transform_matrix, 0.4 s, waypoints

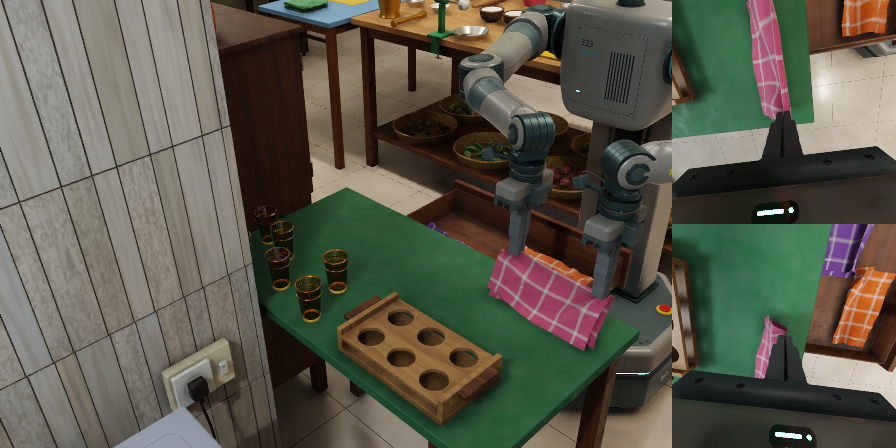R 694 166 853, 5 0 -100, -100 0 -5, 2. L 701 363 852, 6 0 -100, -100 0 -6, 1. Base. Camera 1695 837 1648, -53 -67 -52, -76 65 -7
right matrix: -0.002 -0.999 0.053 0.694 -1.000 0.002 -0.002 0.166 0.002 -0.053 -0.999 0.853; gripper: 0.002
left matrix: -0.002 -0.998 0.060 0.701 -1.000 0.002 -0.001 0.363 0.001 -0.060 -0.998 0.852; gripper: 0.001
base: 0.000 0.000 0.000

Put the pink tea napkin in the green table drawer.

right matrix: -0.008 -1.000 0.007 0.620 -1.000 0.008 -0.002 0.054 0.002 -0.007 -1.000 0.889; gripper: 0.000
left matrix: -0.001 -1.000 0.009 0.622 -1.000 0.002 0.001 0.251 -0.001 -0.009 -1.000 0.888; gripper: 0.000
